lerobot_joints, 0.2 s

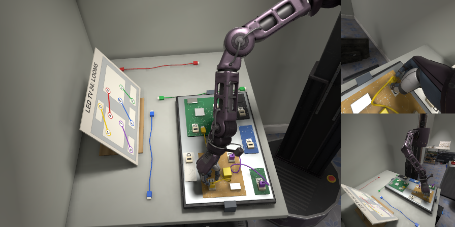R joints 67 38 -114 61 46 -23 100, 590 -252 98, 5 32 -95, 88 -47 -11, 10, tips 12 24 104, 13 56 105, 6 36 62, -9 34 55, -18 33 50. Torso joints 871. Base. Camera 1019 -71 1040, -50 -38 -78, -55 83 -6
{"j1.pos": 66.6, "j2.pos": 38.5, "j3.pos": -113.7, "j4.pos": 61.4, "j5.pos": 45.6, "j6.pos": -23.0, "j7.pos": 99.9, "grip.pos": 12, "thumb_x.pos": 12.5, "thumb_y.pos": 23.8, "thumb_z.pos": 104.3, "index_x.pos": 12.7, "index_y.pos": 55.7, "index_z.pos": 105.1, "middle_x.pos": 5.6, "middle_y.pos": 36.1, "middle_z.pos": 62.2, "ring_x.pos": -8.6, "ring_y.pos": 33.7, "ring_z.pos": 55.3, "little_x.pos": -17.9, "little_y.pos": 32.6, "little_z.pos": 49.8, "t1.pos": 871.1, "forward.pos": 0.0, "left.pos": 0.0, "turn_left.pos": 0.0}

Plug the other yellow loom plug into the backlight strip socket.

{"j1.pos": 67.6, "j2.pos": 40.7, "j3.pos": -113.2, "j4.pos": 64.9, "j5.pos": 44.5, "j6.pos": -24.4, "j7.pos": 100.3, "grip.pos": 12, "thumb_x.pos": 12.3, "thumb_y.pos": 23.2, "thumb_z.pos": 103.9, "index_x.pos": 12.7, "index_y.pos": 55.4, "index_z.pos": 105.1, "middle_x.pos": 5.5, "middle_y.pos": 36.1, "middle_z.pos": 62.2, "ring_x.pos": -8.8, "ring_y.pos": 33.8, "ring_z.pos": 55.1, "little_x.pos": -17.2, "little_y.pos": 32.6, "little_z.pos": 49.9, "t1.pos": 871.1, "forward.pos": 0.0, "left.pos": 0.0, "turn_left.pos": 0.0}
